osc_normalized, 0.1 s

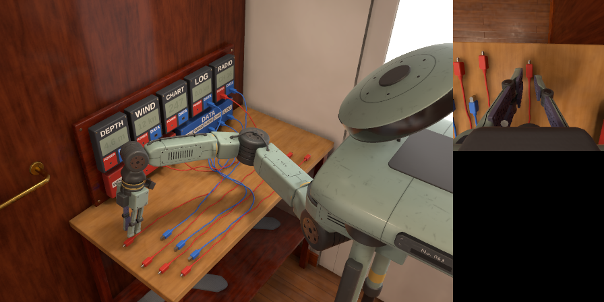R 750 227 862, 0 24 -97, 100 2 0, 20. Base. Camera -35 736 1832, 50 -62 -61, -78 -63 0

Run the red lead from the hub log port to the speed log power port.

[0.000, 0.000, -0.045, 0.000, 0.000, 0.000, 0.67, 0.000, 0.000, 0.000]
